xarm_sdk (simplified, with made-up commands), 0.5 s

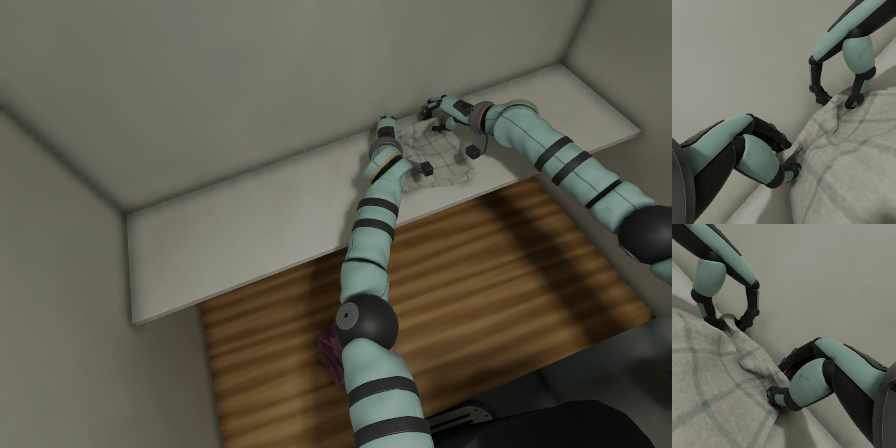R 751 -88 380, 46 28 -84, 79 31 53, 19, tips 13 26 104, 18 58 105, 3 58 105. L 743 20 380, 49 -21 -85, -83 19 -52, 21, tips 14 -25 103, 18 -59 105, 3 -58 105. Base. Camera 182 242 1003, 52 -6 -85, -28 -95 -11
right.set_servo_cartesian([750.9, -88.4, 380.0, 148.0, -4.6, 114.4])
right.set_gripper_position(204)
right.move_thumb(13.1, 25.8, 103.7)
right.move_index(17.6, 57.9, 105.1)
right.move_middle(3.3, 57.7, 104.8)
left.set_servo_cartesian([742.6, 19.6, 380.1, -148.4, -4.7, -105.8])
left.set_gripper_position(219)
left.move_thumb(13.7, -25.3, 103.2)
left.move_index(17.5, -59.1, 104.7)
left.move_middle(3.5, -58.4, 105.5)
base.move(0.0, 0.0, 0.0)

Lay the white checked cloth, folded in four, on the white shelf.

right.set_servo_cartesian([750.6, -88.1, 377.3, 148.1, -4.6, 114.4])
right.set_gripper_position(326)
right.move_thumb(12.0, 14.6, 104.5)
right.move_index(18.0, 57.8, 105.3)
right.move_middle(3.2, 57.3, 104.8)
left.set_servo_cartesian([743.0, 19.5, 377.2, -148.5, -4.7, -105.8])
left.set_gripper_position(106)
left.move_thumb(13.5, -31.9, 102.3)
left.move_index(17.6, -51.7, 104.1)
left.move_middle(3.5, -54.4, 104.3)
base.move(0.0, -0.1, 0.0)
